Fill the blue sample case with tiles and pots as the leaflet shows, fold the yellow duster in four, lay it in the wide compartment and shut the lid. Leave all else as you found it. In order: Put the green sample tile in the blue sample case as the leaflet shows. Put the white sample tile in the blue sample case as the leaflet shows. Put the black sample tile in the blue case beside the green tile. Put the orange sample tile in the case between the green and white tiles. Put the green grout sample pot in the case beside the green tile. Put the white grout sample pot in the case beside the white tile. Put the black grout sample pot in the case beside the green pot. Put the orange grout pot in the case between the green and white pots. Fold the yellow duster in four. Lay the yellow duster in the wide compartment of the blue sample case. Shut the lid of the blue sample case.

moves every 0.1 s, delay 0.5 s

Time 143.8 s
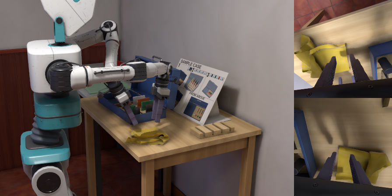C518 R511672699486599493533498406040e489593636 L485671690541590512467502594040e452566743

hold
R499505500 L500504501
R497513500500501500500 L500513502500501500500e502505500
R495520500 L500519503e504510498
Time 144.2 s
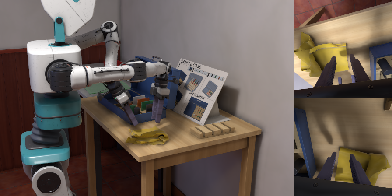C518 R511672699487599492535498406040e489593637 L485671690542590513465503594040e452567742

R494522500500501500500 L500521503500501500500e505513498
R495519501 L500520502
R497515500 L500515502
R500509498500501500484 L500508499500501500484
R502504494 L501504495
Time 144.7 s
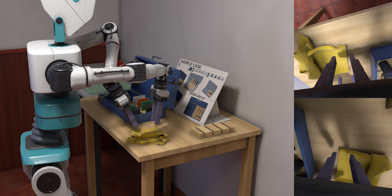C518 R510675699487599493534498406040e489594637 L485675690542590513466503594040e453568742

R503503491500500500469 L502504492500500501469
R503503491 L503504490
R503503493 L502504492
R502503495500500500494 L500504498501500501490
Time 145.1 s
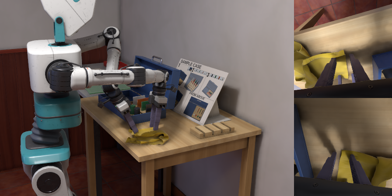C518 R508683699487599493534498406040e488599637 L485682691542590512466503594040e455574741

R501503498499500500494 L499505501500500501495
R501503499499500500495 L499505501500500501500
R501503499500500500495 L499505500500500501494
R501503499500500501495 L499505500500500501494
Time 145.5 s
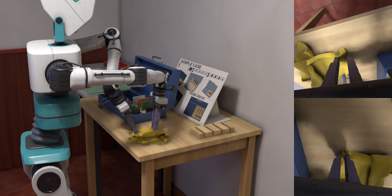C518 R509683696487599493533498406011e490598634 L486682687542590512467503594011e456575739

L499505501500500501495
hold
L499505501
hold
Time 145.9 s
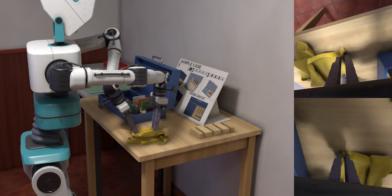C518 R509683696487599493533497406010e490598634 L486682687543590512467503594012e456575739

hold
hold
hold
hold
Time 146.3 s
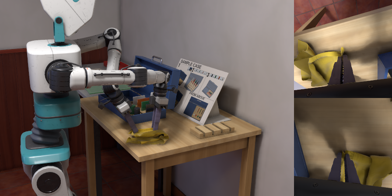C518 R509683696487599493533498406010e490598634 L487682687543590512467504594003e456575739

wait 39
R502492497 L500494499
R503481495 L501483497e497486497
R504474494 L503475495e495480498
R502475495e504482493 L502475495
R501485497 L501485498
R500495499
R500500500500500500500 L500500500
hold
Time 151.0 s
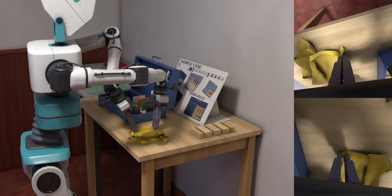C518 R510680695487599493533497406010e491596632 L487680687542590512466503594003e455572738

hold
hold
R499494497500503501500 L499494500501503500500
R497485494500508502500 L498485500501508500500
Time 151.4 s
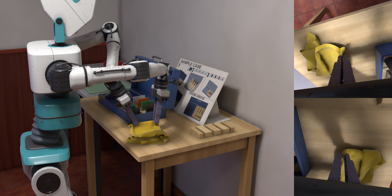C518 R511672693487599493533497406010e492591630 L487671685542590512467503594003e454567739

R495474490500512504500 L496475500500513500500
R494468487500516505500 L495468500500516500500
R493463485501518505500 L494463500501518500500e477472520
R491462483501519505500 L493462499501519500500e475474521
R489461482500519504500 L491461498500519501500e472478524
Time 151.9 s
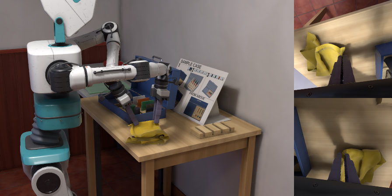C518 R510671693486599493532498405010e493590629 L487670685542590512468503595002e453567739

R487461483500519504500 L489461498500519501500e470482525
R484460483500520503500 L488461496499520501500e470487525
R482459480499520502500 L487461495498520501500e471492525
R480459479499519500500 L485460494498520502500
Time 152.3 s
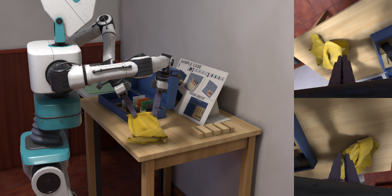C518 R508658688480598498510500400010e495584619 L485657685544590503490502600002e445557747

R478460479498519499500 L484460493498519502500
R475460479498519499500 L483460491497519502500
R474460478498519498500 L482460490497520502500
R473460477497519497500 L481460490497520502500
